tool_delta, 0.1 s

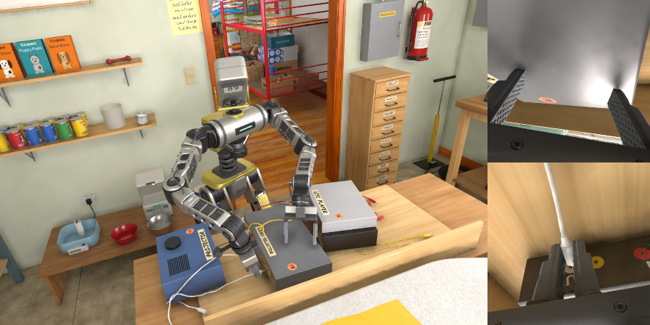R -42 830 792, 25 97 7, -28 0 96, 11. L 120 799 888, -14 74 -66, 98 0 -21, 88. Base. Camera 897, -5 47 88, 99 10 0

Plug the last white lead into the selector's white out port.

R499493515500500500489 L508501509500502500501 B500500500
